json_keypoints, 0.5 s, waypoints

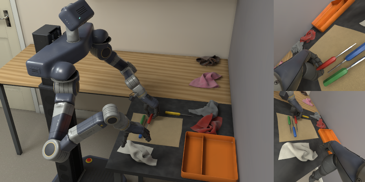R 422 -249 153, 0 0 -100, 71 71 0, 96, tips 15 -12 123, 21 106 124, 4 106 125, -13 107 122, -28 104 102. L 409 118 31, 0 4 -100, -100 1 0, 12, tips 15 -34 124, 22 -62 126, 4 -62 125, -12 -56 122, -27 -57 110. Base. Camera 761 -1295 1129, -25 81 -54, 96 29 -1
{"right": {"points": [421.7, -249.4, 272.5, 381.0, -290.3, 152.4, 463.0, -208.2, 152.7], "thumb": [15.0, -12.1, 123.1], "index": [21.1, 105.7, 124.2], "middle": [4.0, 106.3, 125.3], "ring": [-12.5, 106.7, 121.6], "little": [-28.1, 104.4, 102.2]}, "left": {"points": [409.0, 113.1, 150.6, 392.9, 118.6, 30.7, 425.4, 118.2, 30.7], "thumb": [15.2, -34.4, 124.2], "index": [21.8, -61.5, 125.7], "middle": [4.0, -62.2, 125.1], "ring": [-12.5, -56.0, 121.9], "little": [-27.3, -57.3, 109.6]}, "base": [0.0, 0.0, 0.000]}

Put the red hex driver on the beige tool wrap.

{"right": {"thumb": [14.9, -12.0, 123.1]}, "left": {"points": [409.1, 113.6, 138.9, 399.3, 119.1, 19.0, 419.3, 118.8, 19.1], "thumb": [17.3, -54.7, 117.0], "index": [19.9, -48.4, 120.9], "middle": [4.4, -56.0, 122.5], "ring": [-12.4, -55.8, 121.9], "little": [-27.1, -58.1, 109.7]}, "base": [0.3, 0.0, 0.000]}
